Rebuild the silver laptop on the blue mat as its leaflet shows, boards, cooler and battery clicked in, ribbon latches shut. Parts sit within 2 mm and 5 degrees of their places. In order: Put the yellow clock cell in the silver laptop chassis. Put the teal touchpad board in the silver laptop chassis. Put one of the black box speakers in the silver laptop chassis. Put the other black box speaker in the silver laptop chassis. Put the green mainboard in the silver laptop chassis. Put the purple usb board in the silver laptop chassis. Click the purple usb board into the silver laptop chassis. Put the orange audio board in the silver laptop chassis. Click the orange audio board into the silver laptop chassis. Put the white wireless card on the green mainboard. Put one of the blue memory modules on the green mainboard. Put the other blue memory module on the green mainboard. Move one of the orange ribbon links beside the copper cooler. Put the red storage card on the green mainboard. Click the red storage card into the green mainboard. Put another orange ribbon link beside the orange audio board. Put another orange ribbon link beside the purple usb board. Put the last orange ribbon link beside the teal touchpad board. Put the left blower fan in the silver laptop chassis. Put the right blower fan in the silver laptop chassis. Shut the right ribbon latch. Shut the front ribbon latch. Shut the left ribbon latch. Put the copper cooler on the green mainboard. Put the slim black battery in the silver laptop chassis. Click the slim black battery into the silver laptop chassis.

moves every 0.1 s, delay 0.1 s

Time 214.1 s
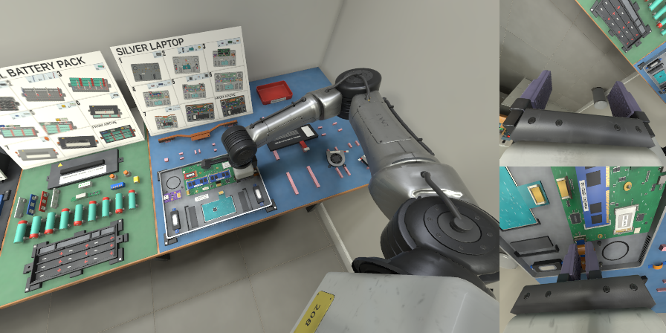C562 R493646319500600500471500596012e568586347 L366571219500600500568500573094e395539144 E452562

R500502500
R500503500
hold
R500501500
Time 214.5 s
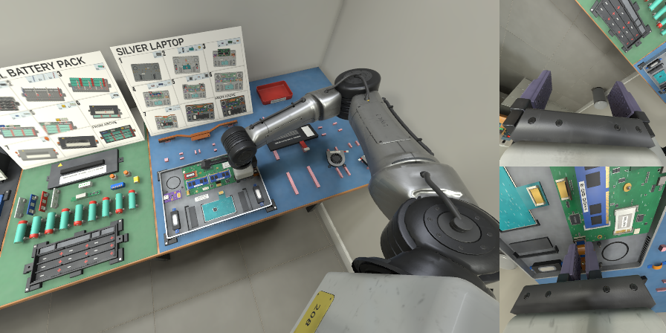C562 R493646319500600501471499596012e568586347 L366571219500600500568500573094e395539144 E452562

hold
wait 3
R500500500500499500504
hold
R500500500500500500500
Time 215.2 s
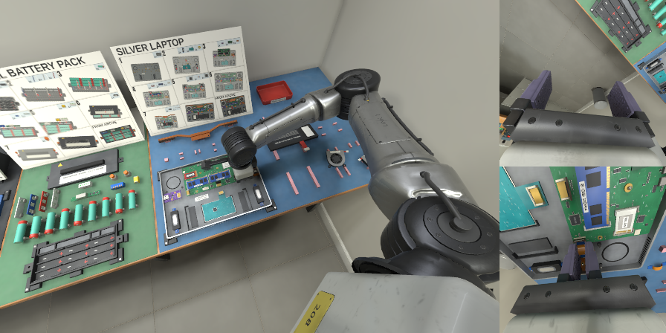C562 R493647319500600501470499595012e568586347 L366571219500600500568500573094e395539144 E452562

hold
hold
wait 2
R500488500
R501476503500503500500
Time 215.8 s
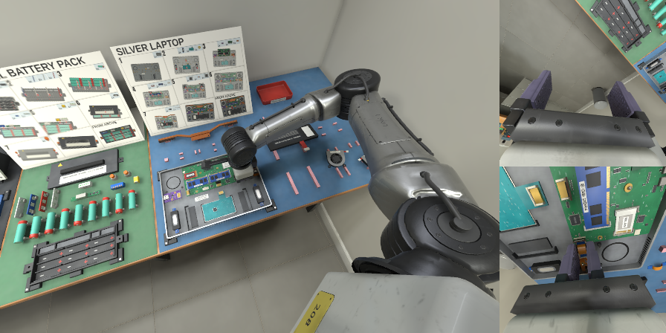C562 R493647319500600501470499595016e568586347 L366571219500600500568500573094e395539144 E452562

R503474518500515500500
R507481533500527500506
R509488544500537500500e521489499
R511494548500541500500e521491498
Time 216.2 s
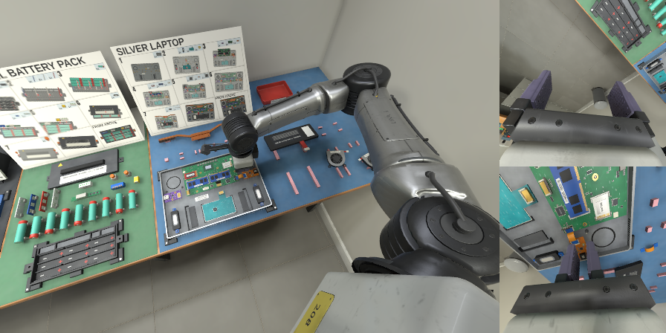C562 R495638325500600501489499599016e573582348 L366571219500600500568500573094e395539144 E452562

R510498550500543501500e519493498
R510501550500543501500
R510502548500541500500
R510503544500538500500
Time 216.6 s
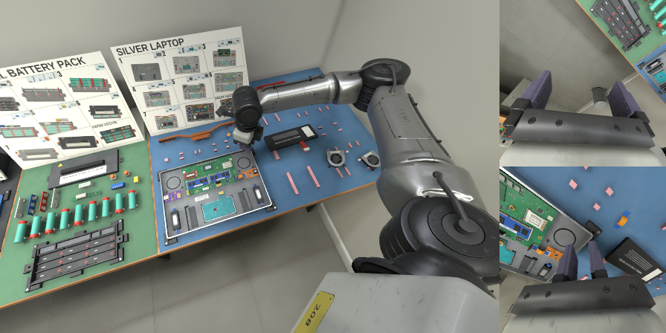C562 R499636345500600500548500588022e580579347 L366572219500600500568500573094e395539144 E452562

R508507537500532500500
R506511529500525500500
R503514517501515500500
R501514507501507500500
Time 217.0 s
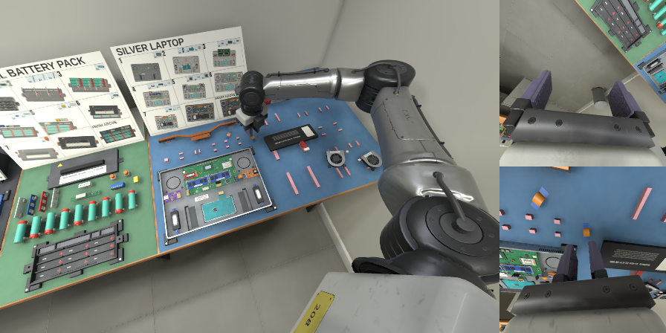C562 R503639361500600499582500557022e582580346 L366571219500600500568500573094e395539144 E452562

R500510501
hold
R500500500
hold
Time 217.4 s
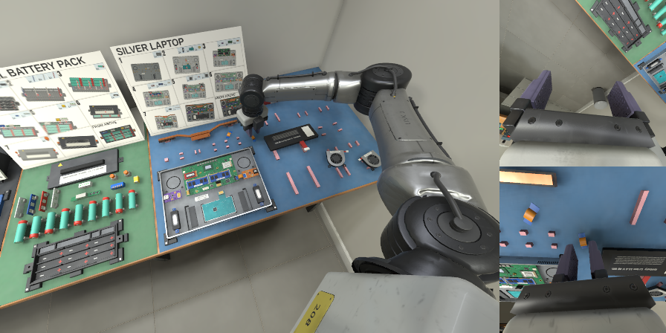C562 R503643363500600500586500552022e582582346 L366571219500600500568500573094e395539144 E452562

hold
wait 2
R500506500
R501513499500499501500
R501516499
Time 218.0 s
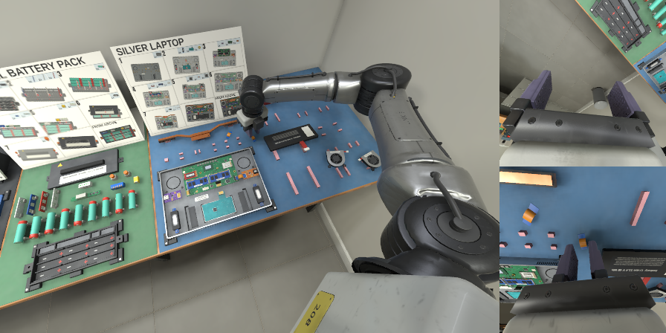C562 R503645363500600500586500552022e582582346 L366571219500600500568500573094e395539144 E452562

R500514499
R499511500
R499508500
R500506500
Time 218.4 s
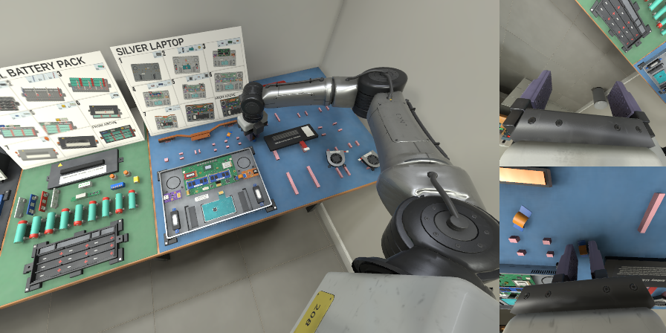C562 R503650363499600500585500553022e581584346 L366571219500600500568500573094e395539144 E452562

R501504500
hold
hold
R500500500500500500488
hold
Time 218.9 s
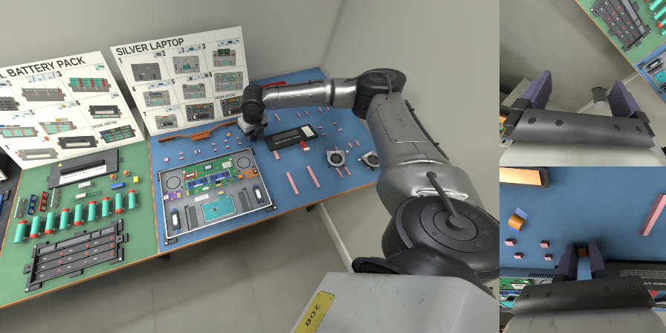C562 R503651363499600500585500553022e581585346 L366571219500600500568500573094e395539144 E452562

hold
hold
hold
hold
hold
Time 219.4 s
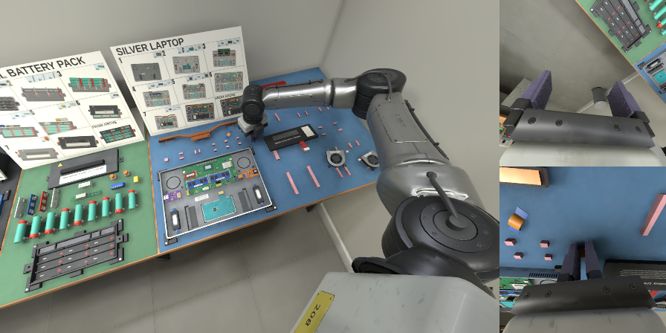C562 R503651363499600500585500553012e581585346 L366571219500600500568500573094e395539144 E452562

hold
R500488500e501493501
R498475499500499500500e501487502
R491466492500494500500
R481466480500488500500
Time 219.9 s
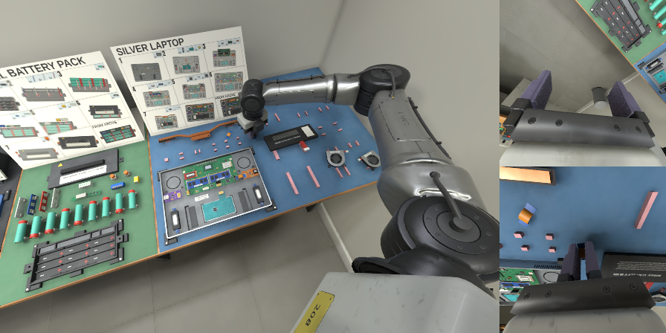C562 R503645362499600500584500554012e581582346 L366572219500600500568500573094e395539144 E452562

R467475466500479500500
R456486455500472500500
R451494450500468500500
R451495449500468500500e449502502
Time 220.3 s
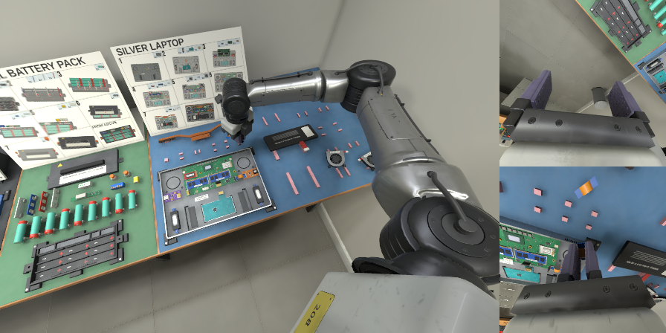C562 R488636348499600500563500577012e572581348 L366572219500600500568500573094e395539144 E452562

R452497450500468500500
R452499449500468500500
R452503450500469500500
R453504450499469500500
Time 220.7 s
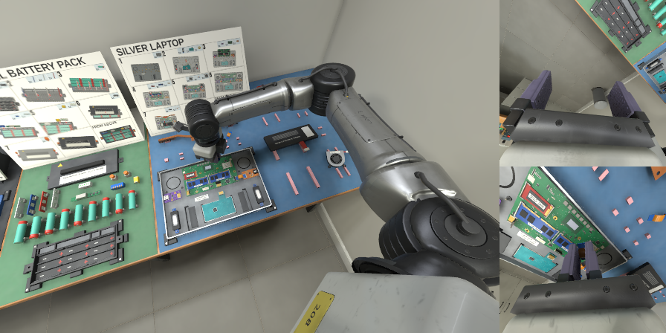C562 R468635327499600500522500597012e550583348 L366572219500600500568500573094e395539144 E452562

R455506453499470500500e445504484
R459507457500473501500
R467510465500478501500
R476514473500483500500
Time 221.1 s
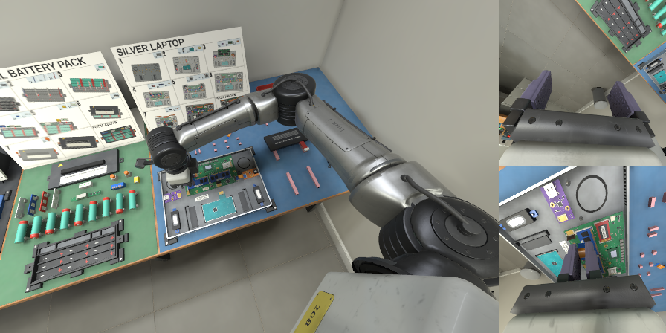C562 R450638309499600500482500598012e528585342 L366572219500600500568500573094e395539144 E452562

R487516486500491500500
R495514495
R500509500
hold
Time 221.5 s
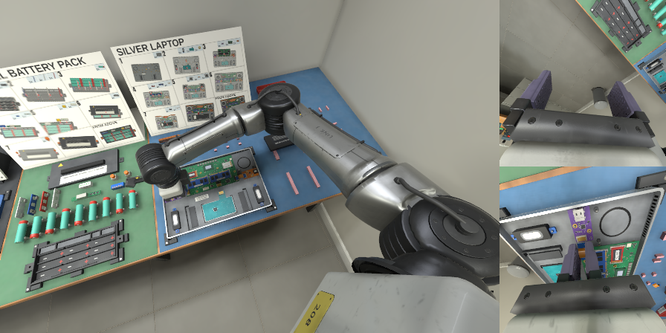C562 R445644303500600500470500596012e519589337 L366572219500600500568500573094e395539144 E452562

hold
hold
hold
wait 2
R500500500500499500500
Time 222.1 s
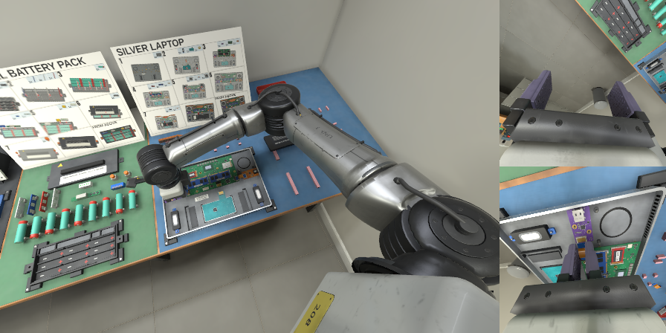C562 R445644303499600499471500596012e519589337 L366572219500600500568500573094e395539144 E452562

hold
hold
R499501500
R499502500
R500503500499500501500
